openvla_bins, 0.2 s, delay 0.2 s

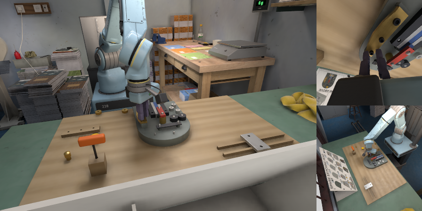R -51 31 557, 4 90 44, 55 -39 74, 15. Camera 349, -4 -90 -44

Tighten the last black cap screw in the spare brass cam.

130 128 129 124 49 89 52
